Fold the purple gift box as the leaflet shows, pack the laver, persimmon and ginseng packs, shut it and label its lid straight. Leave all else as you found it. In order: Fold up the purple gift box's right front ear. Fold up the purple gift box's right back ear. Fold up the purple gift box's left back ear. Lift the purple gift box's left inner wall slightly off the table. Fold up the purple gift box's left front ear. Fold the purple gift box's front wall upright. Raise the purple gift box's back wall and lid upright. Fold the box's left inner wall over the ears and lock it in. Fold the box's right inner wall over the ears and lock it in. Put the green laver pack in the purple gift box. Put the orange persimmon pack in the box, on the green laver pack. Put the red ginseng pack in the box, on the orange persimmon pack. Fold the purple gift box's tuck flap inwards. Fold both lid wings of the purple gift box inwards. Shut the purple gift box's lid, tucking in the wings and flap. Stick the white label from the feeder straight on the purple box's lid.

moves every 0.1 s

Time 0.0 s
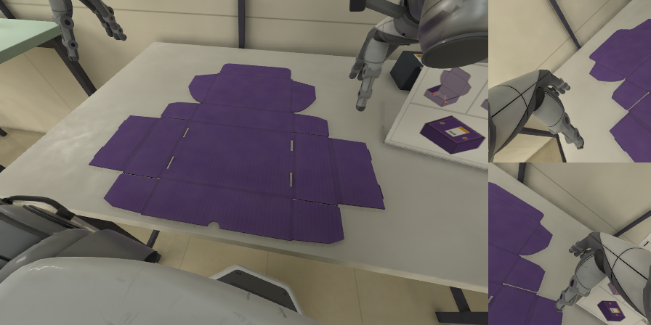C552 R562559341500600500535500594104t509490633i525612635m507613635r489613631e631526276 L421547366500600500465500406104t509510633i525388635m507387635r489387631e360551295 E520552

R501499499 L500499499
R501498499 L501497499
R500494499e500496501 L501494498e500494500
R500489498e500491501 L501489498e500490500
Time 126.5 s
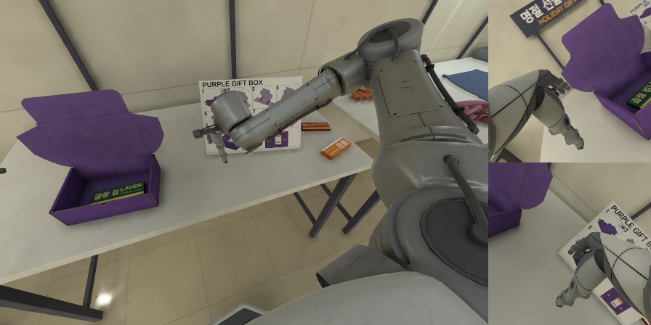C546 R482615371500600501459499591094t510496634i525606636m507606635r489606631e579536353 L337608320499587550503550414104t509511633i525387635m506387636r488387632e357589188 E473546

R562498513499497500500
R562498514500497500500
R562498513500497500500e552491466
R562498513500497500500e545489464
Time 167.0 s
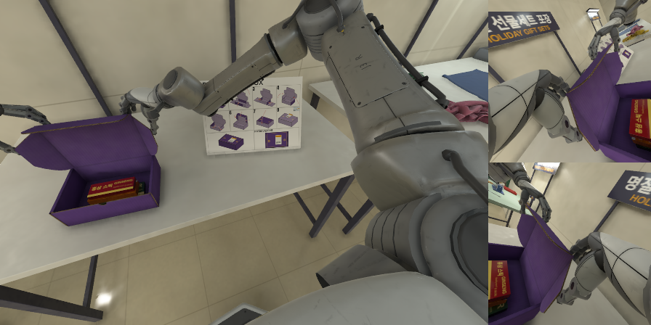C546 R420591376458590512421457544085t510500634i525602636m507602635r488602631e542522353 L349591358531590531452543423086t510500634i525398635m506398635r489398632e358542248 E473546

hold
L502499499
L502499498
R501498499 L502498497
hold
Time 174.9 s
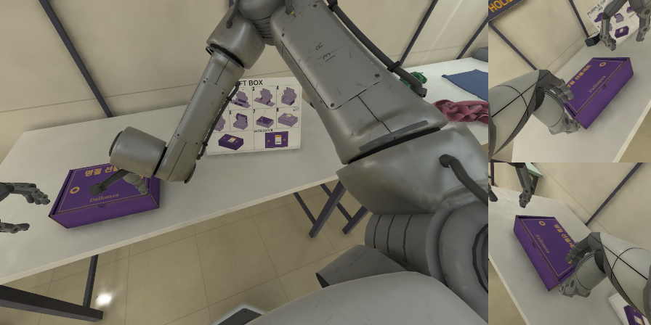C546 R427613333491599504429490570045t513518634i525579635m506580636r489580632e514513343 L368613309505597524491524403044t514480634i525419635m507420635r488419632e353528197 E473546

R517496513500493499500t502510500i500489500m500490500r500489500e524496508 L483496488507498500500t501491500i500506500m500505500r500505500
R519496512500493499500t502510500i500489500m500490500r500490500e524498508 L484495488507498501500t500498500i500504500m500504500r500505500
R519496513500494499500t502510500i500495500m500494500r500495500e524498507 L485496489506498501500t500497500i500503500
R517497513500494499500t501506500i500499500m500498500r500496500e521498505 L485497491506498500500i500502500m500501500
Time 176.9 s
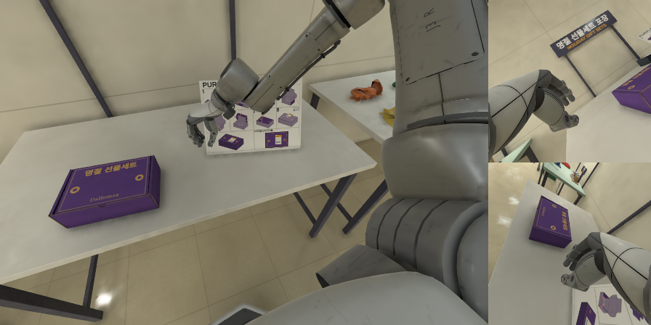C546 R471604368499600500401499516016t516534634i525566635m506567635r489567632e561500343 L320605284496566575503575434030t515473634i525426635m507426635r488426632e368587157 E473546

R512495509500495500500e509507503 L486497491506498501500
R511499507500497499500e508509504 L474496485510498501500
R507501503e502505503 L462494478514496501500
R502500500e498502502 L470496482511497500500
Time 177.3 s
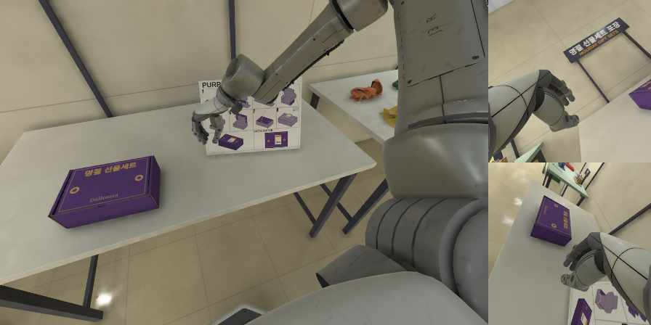C546 R474604370499600500401499513016t516534634i525566635m506567635r489567632e564502344 L309603278492555583504583445030t515473634i525426635m507426635r488426632e370596160 E473546

Re498501501 L488498492
L500499499501499500500
R502500500500500500500
hold
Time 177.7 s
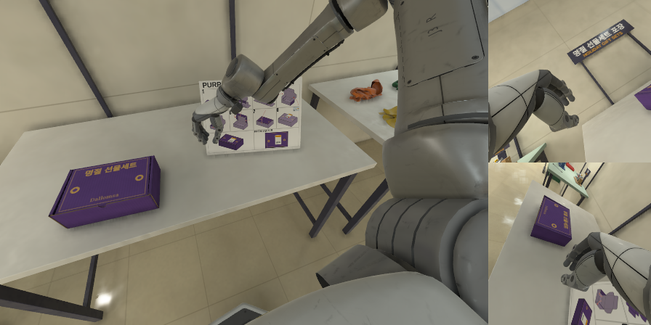C546 R474604370500600500401500513016t516534634i525566635m506567635r489567632e565502344 L306603276491552585505586449030t515473634i525426635m507426635r488426632e371598161 E473546

R501499499
hold
R501499499 L501498500
R501499499 L500497500
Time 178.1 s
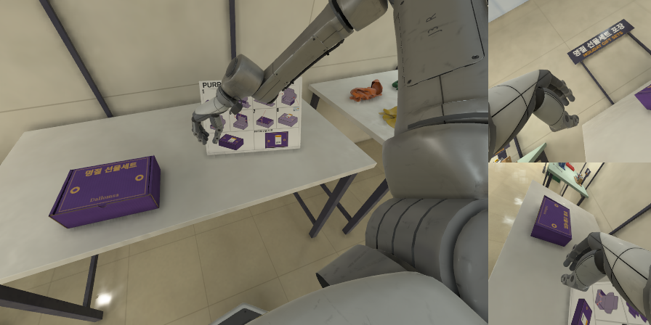C546 R474604370500600500401500513016t516534634i525566635m506567635r489567632e565502344 L306603276491552585505586449030t515473634i525426635m507426635r488426632e371598161 E473546

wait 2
L502499500
hold
R501500499
Le494486497
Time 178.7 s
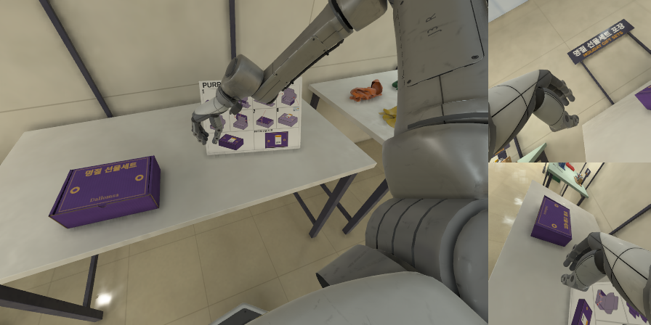C546 R474604370500600500401500513016t516534634i525566635m506567635r489567632e564502344 L306603277491551585505586449030t515473634i525426635m507426635r488426632e371598161 E473546

Le491473493
Le489469494
Le490467495
Le489467498
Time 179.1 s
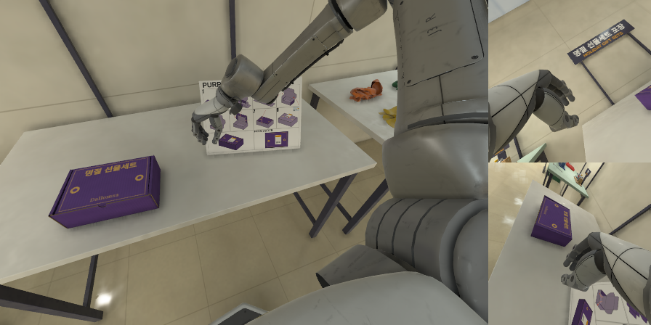C546 R474604370500600500401500513016t516534634i525566635m506567635r489567632e564502344 L306603277491551585505586449030t515473634i525426635m507426635r488426632e367586158 E473546

Le489466501
L502499500500500500500e489465504
Le489462507
Le489460510
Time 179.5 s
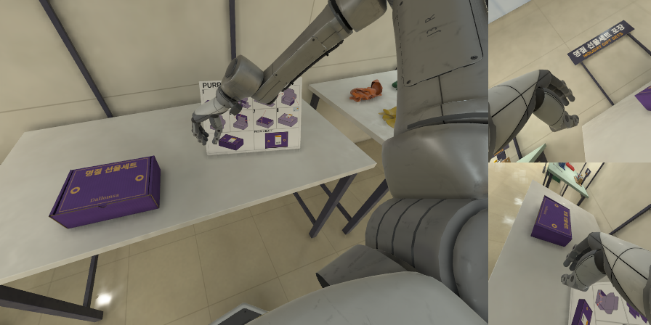C546 R474605370500600500401500513016t516534634i525566635m506567635r489567632e564502344 L306603277491551586505586449030t515473634i525426635m507426635r488426632e363571159 E473546

Le489463513
Le490466515
L501498499e492469516
Le494479513
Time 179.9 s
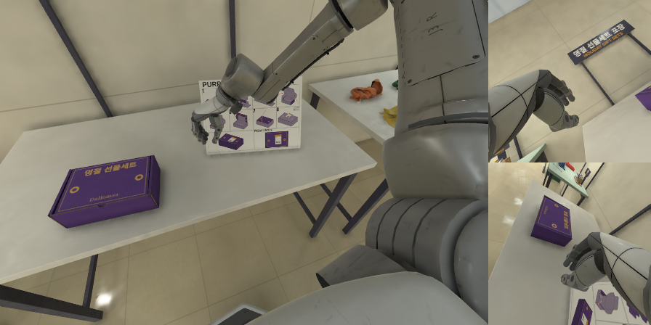C546 R474604370500600500401500513016t516534634i525566635m506567635r489567632e564502344 L306602277491551586505586449030t515473634i525426635m507426635r488426632e359555165 E473546

L501498499
hold
hold
hold
hold
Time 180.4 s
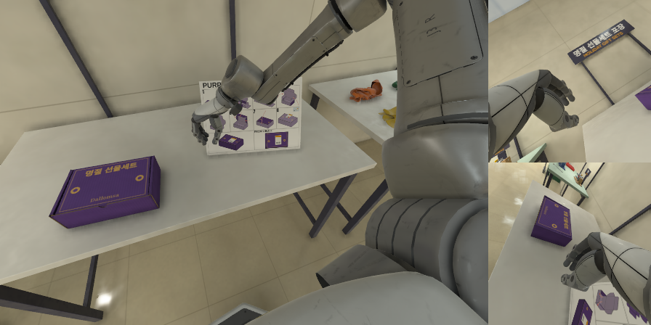C546 R474605370500600500401500513016t516534634i525566635m506567635r489567632e564502344 L306603276491551585505586449030t515473634i525426635m507426635r488426632e359553166 E473546

B501500496
B504500488
B508500477
B511500467
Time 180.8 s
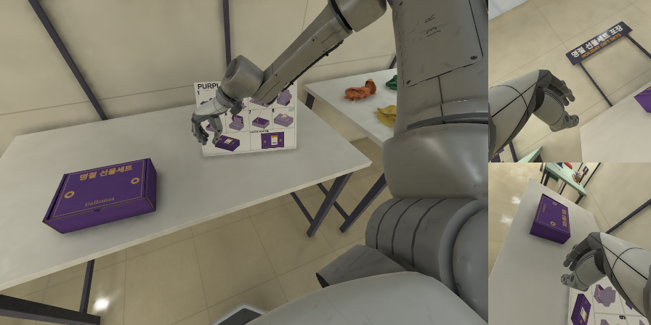C546 R474604370500600500401500513016t516534634i525566635m506567635r489567632e564502345 L306603277491551585505586449030t515473634i525426635m507426635r488426632e358553167 E473546

B514500458
B517499449
B520499441
B522499434
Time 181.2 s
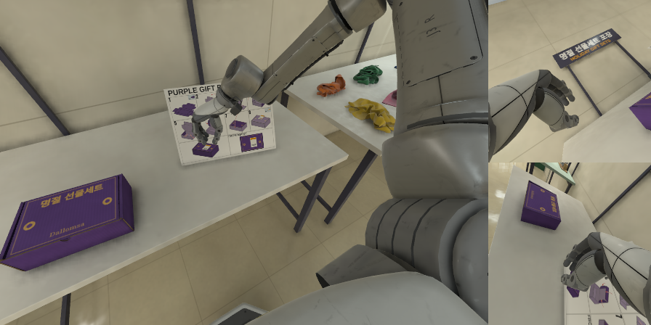C546 R474605370500600500401500513016t516534634i525566635m506567635r489567632e565502344 L306603277491551585505586449030t515473634i525426635m507426635r488426632e359553166 E473546

R502499500 B524499428
B526498424
B527498421
B527498419
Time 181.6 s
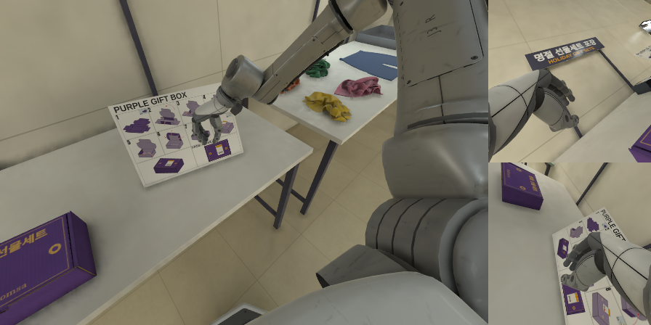C546 R474605370500600500401500513016t516534634i525566635m506567635r489567632e565502344 L306603277491551585505586449030t515473634i525426635m507426635r488426632e359553166 E473546

B527498418
B527498420
B526498423
B524498426
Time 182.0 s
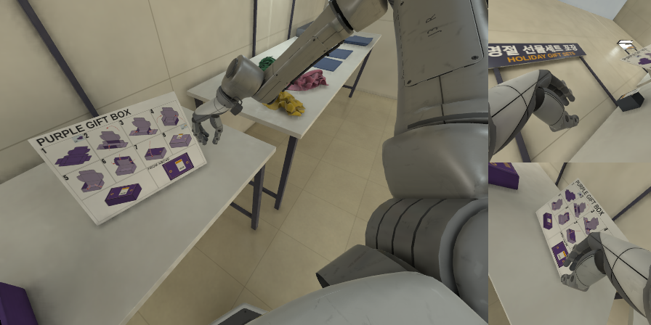C546 R474604370500600500401500513016t516534634i525566635m506567635r489567632e565502344 L306603276491551585505586449030t515473634i525426635m507426635r488426632e359553166 E473546

B522499431
B521499437
B519499445
B516499453
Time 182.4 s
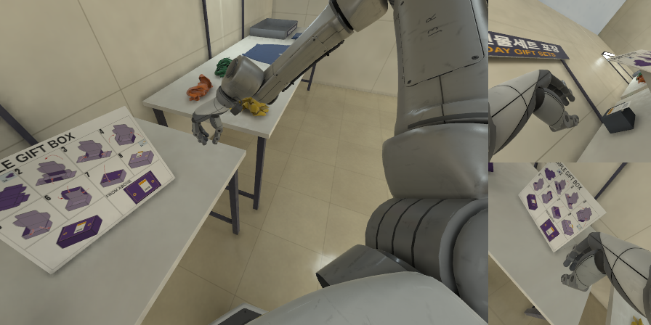C546 R474604370500600500401500513016t516534634i525566635m506567635r489567632e565502344 L306603276491551585505586449030t515473634i525426635m507426635r488426632e359553166 E473546

B512500462
B509500472
B506500483
hold
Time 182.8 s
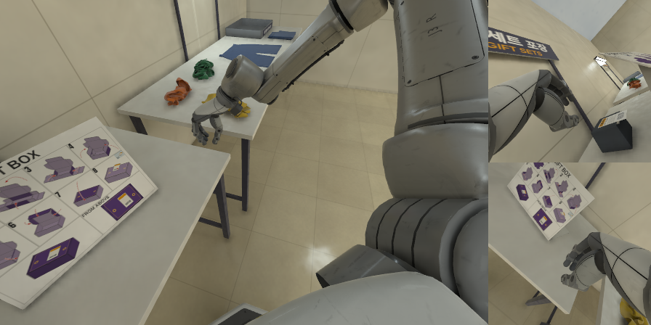C546 R474604370500600500401500513016t516534634i525566635m506567635r489567632e565502344 L306603276491551585505586449030t515473634i525426635m507426635r488426632e359553165 E473546

hold
hold
hold
hold
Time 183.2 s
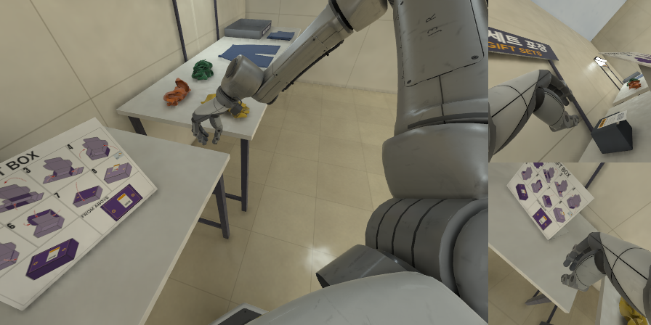C546 R474604370500600500401500513016t516534634i525566635m506567635r489567632e565502344 L306603276491551585505586449030t515473634i525426635m507426635r488426632e359553166 E473546

E502499
E517496
E545489
E580482
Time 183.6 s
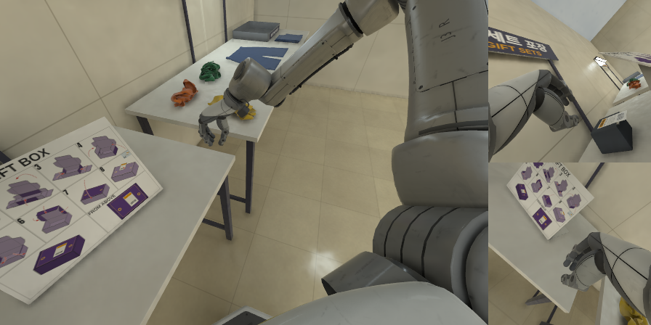C545 R483605371500600500402500519016t516534634i525566635m506567635r489567632e572503340 L309603289497551586502586449030t515473634i525426635m507426635r488426632e355553175 E476545

E610475
E628471
E631470
E618473
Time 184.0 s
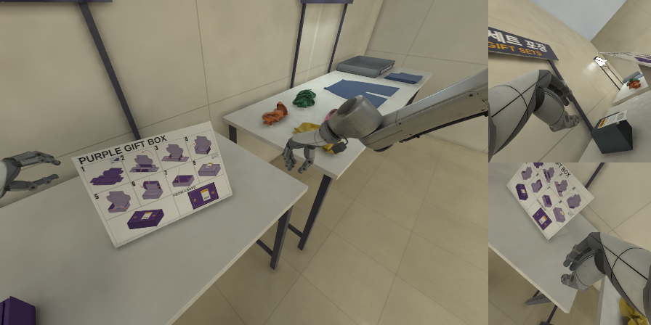C539 R554607362500600500423500563016t516534634i525566635m506567635r489567632e617505292 L361606372538551577477586454030t515473634i525426635m507426635r488426632e347556250 E505538

E590480
E554488
hold
hold
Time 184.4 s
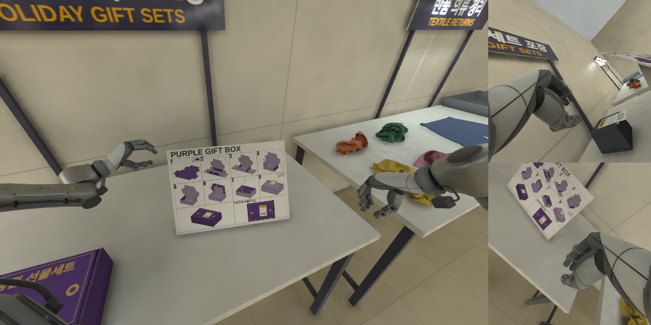C535 R592609339500600500446500584016t516534634i525566635m506567635r489567632e631507253 L412607407560551562464586463030t515473634i525426635m507426635r488426632e362558296 E522535

hold
hold
hold
hold
L512512501
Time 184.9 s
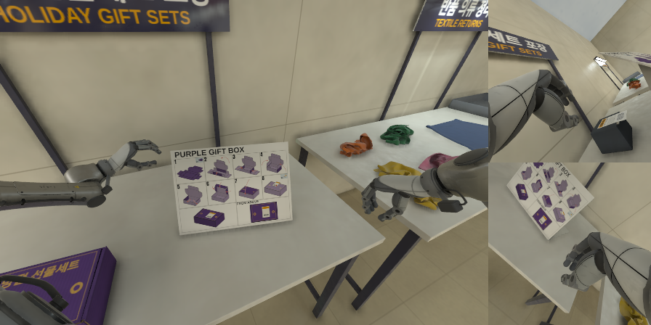C535 R593609338500600500446500584016t516534634i525566635m506567635r489567632e631507252 L414608408560551561464586463030t515473634i525426635m507426635r488426632e362558297 E523534

L524526504500501500500
L530533505
L530531505
L529528504
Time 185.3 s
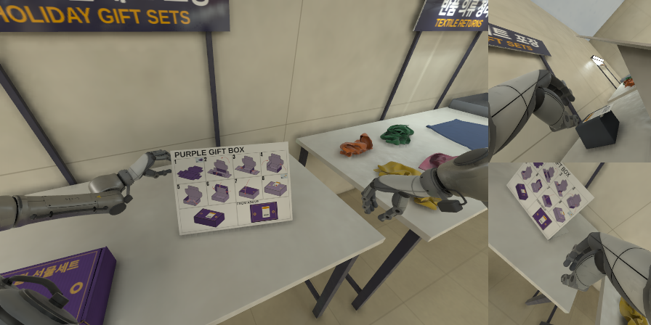C535 R593609338500600500446500584016t516534634i525566635m506567635r489567632e631507252 L427622411561551560464586464030t515473634i525426635m507426635r488426632e365573300 E523534

L528523504
L526518504500501501500
L525513504
L524512505500500500500
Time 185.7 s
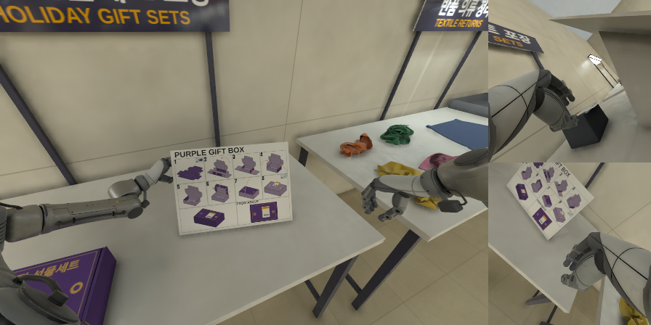C535 R593609338500600500446500584016t516534634i525566635m506567635r489567632e631507252 L438630413561552560463586464030t515473634i525426635m507426635r488426632e369584303 E523534

L523510504
L515506502
hold
hold
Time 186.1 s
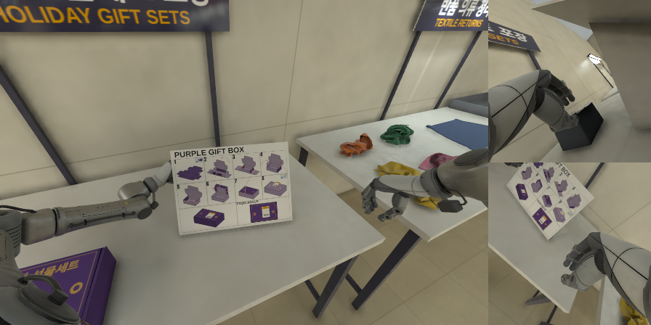C535 R593609338500600500446500584016t516534634i525566635m506567635r489567632e631507252 L443633415561552560463586464030t515473634i525426635m507426635r488426632e372590305 E523534

hold
L507503501
L514507505
L517507506e511511510
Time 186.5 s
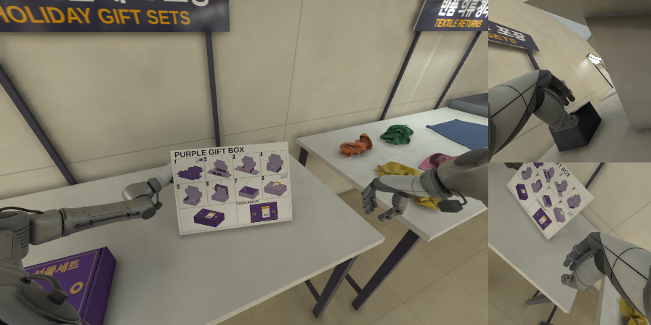C535 R593609338500600500446500584016t516534634i525566635m506567635r489567632e631507252 L447635416561551560463586464030t515473634i525426635m507426635r488426632e373592306 E523534

L517504505
L515500505
L515498505
L515498505
